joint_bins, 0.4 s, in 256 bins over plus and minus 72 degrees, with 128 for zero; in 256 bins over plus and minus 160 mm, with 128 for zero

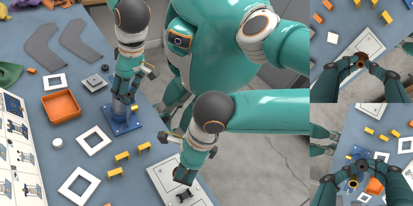R joints 125 15 -86 81 109 -80 60, 383 153 176, 0 0 -100, 87 50 0, 22, tips 0 -20 145, 12 20 146, -12 19 146. L joints 63 111 -56 128 -80 71 -98, 336 397 123, 0 0 -100, -70 -71 0, 12, tips 0 15 145, 12 -14 146, -12 -14 146. Torso joints 450. Base. Camera 560 542 629, -38 -55 -75, -89 45 12

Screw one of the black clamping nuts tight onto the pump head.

135 128 120 128 136 135 211 15 128 133 125 128 124 126 128 124 126 128 128 128 128 128 128 128 0 128 128 128 128 128 128 128 128 128 127 128 128 128
